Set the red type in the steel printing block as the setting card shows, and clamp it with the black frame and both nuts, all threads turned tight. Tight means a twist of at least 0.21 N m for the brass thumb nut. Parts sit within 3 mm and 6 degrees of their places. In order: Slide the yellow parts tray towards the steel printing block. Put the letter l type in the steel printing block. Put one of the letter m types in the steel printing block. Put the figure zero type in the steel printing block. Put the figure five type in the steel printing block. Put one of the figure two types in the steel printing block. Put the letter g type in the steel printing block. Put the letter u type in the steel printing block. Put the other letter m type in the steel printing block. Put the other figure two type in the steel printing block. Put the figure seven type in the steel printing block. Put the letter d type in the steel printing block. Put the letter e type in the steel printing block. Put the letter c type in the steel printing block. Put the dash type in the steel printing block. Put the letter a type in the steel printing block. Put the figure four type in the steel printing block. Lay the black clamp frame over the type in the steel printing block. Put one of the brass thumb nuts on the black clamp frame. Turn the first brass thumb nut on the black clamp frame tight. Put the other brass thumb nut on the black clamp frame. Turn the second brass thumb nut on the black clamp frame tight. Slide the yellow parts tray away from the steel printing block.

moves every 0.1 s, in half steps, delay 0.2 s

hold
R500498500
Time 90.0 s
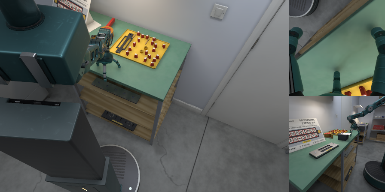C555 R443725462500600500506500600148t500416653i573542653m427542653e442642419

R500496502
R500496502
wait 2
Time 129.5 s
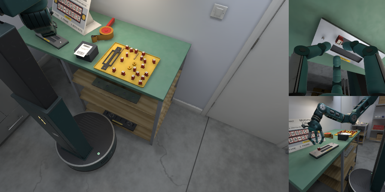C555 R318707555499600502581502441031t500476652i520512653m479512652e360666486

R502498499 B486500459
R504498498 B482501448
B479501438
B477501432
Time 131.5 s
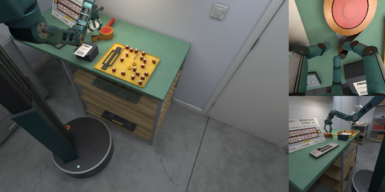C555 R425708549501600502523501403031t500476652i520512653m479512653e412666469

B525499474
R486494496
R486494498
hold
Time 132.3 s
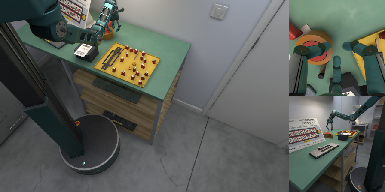C555 R448707549501600502515502401031t500476652i520512653m479512653e429666470

hold
R514496471497506501500
R536496439494512504500
R554494412493516506500
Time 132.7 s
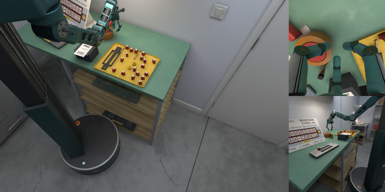C555 R449707547501600501514501401031t500476652i520512653m479512653e429667469

R561492396493518506500
R562490387494522504500
R558488388494524504500
R556488387495526502500
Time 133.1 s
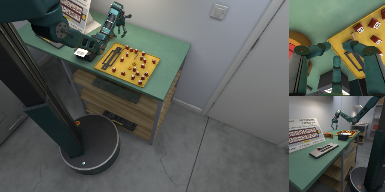C555 R462705525496600497499497400031t500476652i520512653m479512653e434676457

R557490385494526500500
R558490383494528500500
R556490382496530498500
R553490384497532497500
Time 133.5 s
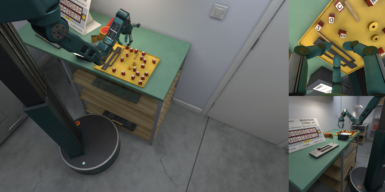C555 R474703500495600496479495402031t500476652i520512653m479512653e437682444

R550490382497534497500
R548492381498536495500
R548494379498538495500
R547498379498540495500
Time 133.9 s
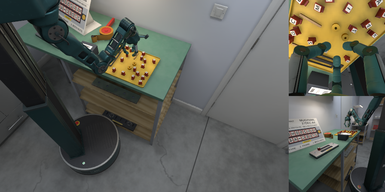C555 R486701471497600497452496412031t500476652i520512653m479512653e438686432

R546504380500542494500
R541516383500544494500
R537530392502542496500
R525544424503532497500
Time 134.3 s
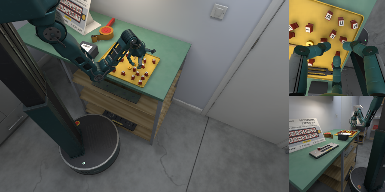C555 R495702448500600498429498429031t500476652i520512653m479512652e436688420

R513548460503520499500
R504532484
R501512498498502499500
hold
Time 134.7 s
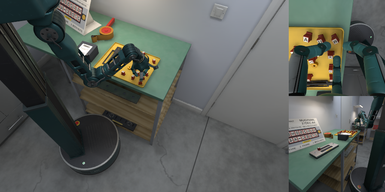C555 R498710437500600501419500442031t500476652i520512653m479512652e431691415

hold
R503520499
R503540497
R503542497
